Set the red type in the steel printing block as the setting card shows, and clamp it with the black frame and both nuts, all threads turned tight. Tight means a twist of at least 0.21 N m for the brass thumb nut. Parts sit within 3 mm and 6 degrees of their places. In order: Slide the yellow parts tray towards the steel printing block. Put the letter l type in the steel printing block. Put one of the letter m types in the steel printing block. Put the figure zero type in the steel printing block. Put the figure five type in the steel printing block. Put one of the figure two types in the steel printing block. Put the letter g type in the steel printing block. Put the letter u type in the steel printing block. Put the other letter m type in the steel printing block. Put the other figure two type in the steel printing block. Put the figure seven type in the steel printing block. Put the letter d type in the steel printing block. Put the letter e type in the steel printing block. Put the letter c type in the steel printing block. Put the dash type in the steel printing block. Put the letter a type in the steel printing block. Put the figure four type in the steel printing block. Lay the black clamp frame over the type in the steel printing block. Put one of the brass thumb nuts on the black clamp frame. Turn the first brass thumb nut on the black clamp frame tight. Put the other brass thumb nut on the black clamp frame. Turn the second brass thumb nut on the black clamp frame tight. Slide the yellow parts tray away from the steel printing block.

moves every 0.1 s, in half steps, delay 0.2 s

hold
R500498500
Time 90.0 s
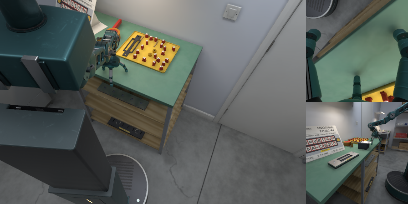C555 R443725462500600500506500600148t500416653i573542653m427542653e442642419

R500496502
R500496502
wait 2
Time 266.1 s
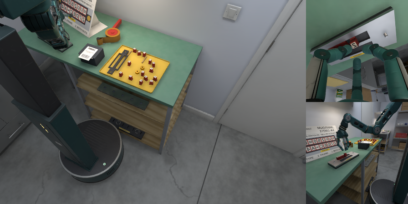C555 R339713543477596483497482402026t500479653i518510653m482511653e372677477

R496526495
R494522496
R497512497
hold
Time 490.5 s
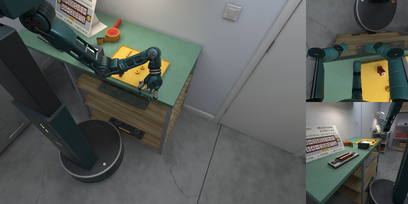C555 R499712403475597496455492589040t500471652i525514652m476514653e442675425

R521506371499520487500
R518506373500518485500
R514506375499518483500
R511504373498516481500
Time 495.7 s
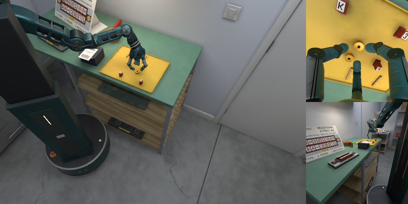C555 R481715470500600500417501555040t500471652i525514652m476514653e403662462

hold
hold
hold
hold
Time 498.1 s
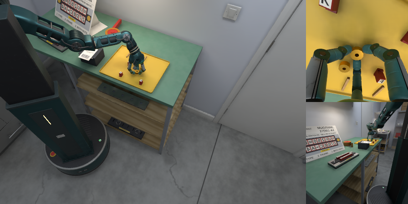C555 R479726471500600500417500555027t500479653i519511653m481511653e401664462

R502496501t500507497
R500482500m507496497
R500466500i493496497
R500452500
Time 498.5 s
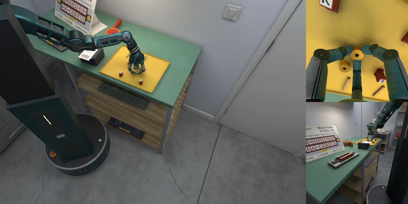C555 R479725471500600500417500555023t500481652i517510652m482510652e401664462

R500440500
R500430500
R500432500
R500444500
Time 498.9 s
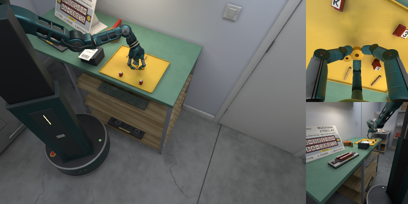C555 R479710471501600500417500555023t500481652i517510652m482510652e402663462

R500464500
hold
hold
R498500499
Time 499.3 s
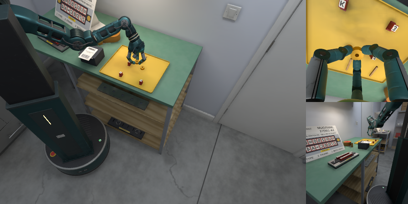C555 R479704471500600500417500555023t500481652i517510652m482510652e403662463

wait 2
R500496500
R500482500e502482501
R500466500e500464500
R500454500e500454500
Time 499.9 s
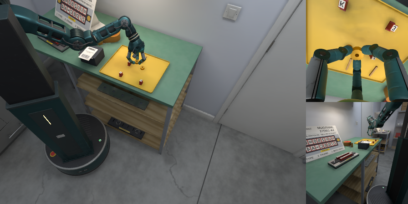C555 R479703471500600500417500555023t500481652i517510652m482510652e403660463

R498448499e502454501
R498448499e502456501
R500454500m507495497e502456501
R500458500e502456501
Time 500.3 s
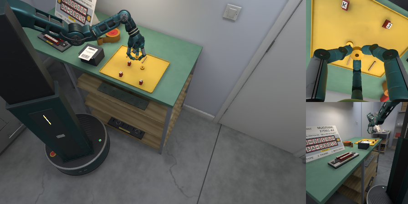C555 R479692471500600500417500555023t500481652i517510652m482510652e403650463

R500464500m507495497e500458500
R500478500m506495496e498470499
Rm506495496
Rm506495497
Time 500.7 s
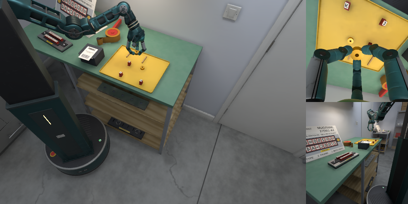C555 R479684471500600500417500555023t500481652i517510652m482510652e403642463

R500500500m506495497
Ri493497497m506495497
Rm506495497
R489502511504502502500m506495497
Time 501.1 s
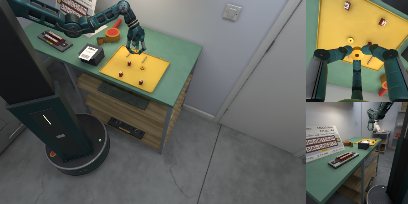C555 R479684471500600500417500555023t500481652i517510652m482510651e403642463

R471510529511506505500m506494497
R450518547517512507500m506494497
R438520561520514508500m506494497
R431522569521516511500m506494497
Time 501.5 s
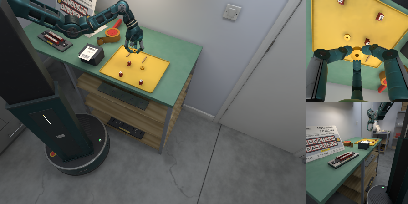C555 R474686477498600508420494559023t500481652i517510652m482510651e400645464

R426522569521516511500m506494497
R425522566521516511500m506494497
R425522566521516513500i493497497m506494497
R426520565521514513500m506494497
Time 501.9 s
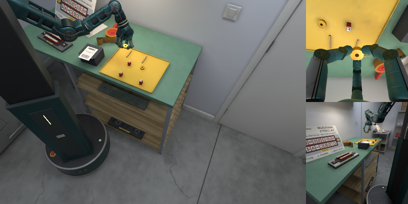C555 R457691493492597524428478566023t500481652i517510652m482510651e391652466

R422518563521514513500i493497497m506494497
R420516562521514513500i493497497m506494497
R420516562521514513500i493497497m506494497
R419516560518514514500i493497497m506494497
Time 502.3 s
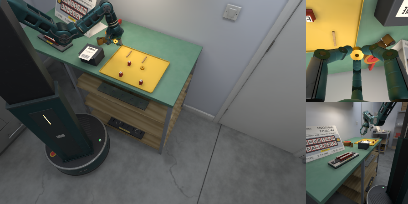C555 R440695507488591540439461569023t500481652i517510652m482510651e382659467

R417514559517514516500i493497497m506494497
R415512558517516516500i493497498m506494497
R414512556515516515500i493497498m506494497
R411512552515514515500i493497497m506494497
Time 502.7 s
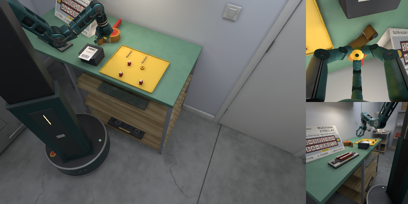C555 R422698521484583553452446569023t500481652i517510652m483510651e372664467

R410512550515516517500i493497497m506494497
R410512550514516519500i493497497m506494497
R410510550511518520500i493497497m506494497
R409510547509518521500i493497497m506494497
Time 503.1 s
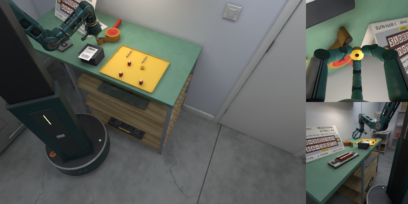C555 R399701534482574565470433568023t500481652i517510652m482510651e362668465

R408510544508520523500t500507497i493497497m506494497
R406510544505520524500i494497497m506494497
R405510541501522524500m506494497
R406508539498522525500i493497497m506494497
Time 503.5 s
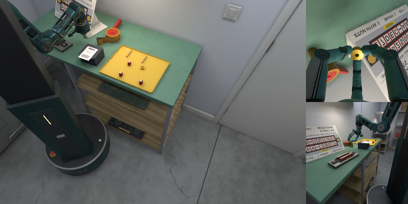C555 R379703544481568571493427568023t500481652i517510652m482510651e353670463

R405510536495524528500i493497497m506494497
R405510536490526528500i493497497m506494497
R403510536487526527500i493497497m506494497
R402508533480526527500i493497497m506494497
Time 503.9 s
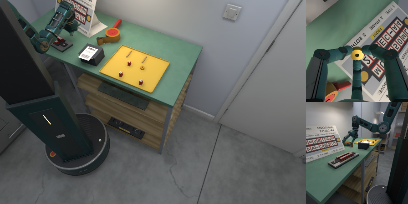C555 R360705551481568571517431570023t500481652i517510652m482510651e348671464

R401508530476528527500i493497497m506494497
R400510528470530525500i493497497m506494497
R399508523464532520500i494497497m506494497
R399508519456536517500i494497497m506494497
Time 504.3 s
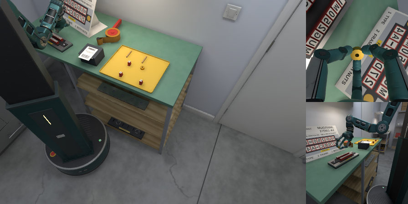C555 R338708558482576562545450574023t500481652i517510652m482510651e344669472

R398506512447538513500i494497497m506494496
R403506503437542506500i494497498m506494497
R414508495430548497500i494497498m506494497
R437512491439542490500i493497497m506494497
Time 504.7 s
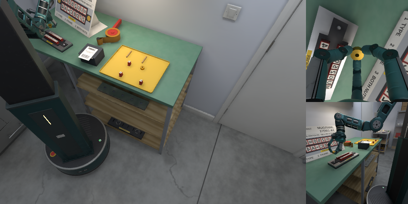C555 R313711559491596526573488567023t500481652i517510652m483510651e337661488

R465520490461530490500i493497497m506494497
R488520493480518496500i493497497m506494497
R500508496494508500500i493497497m506494497
Ri493497497m506494497
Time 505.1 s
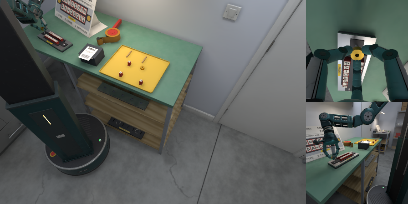C555 R306715557500600500585500553023t500481652i517510652m482510651e331652500

Ri493497497m506494497
Ri493498497m506493497
R499510502t499510496i488495495m510491495
R501526503t499512495i485493493m512489493
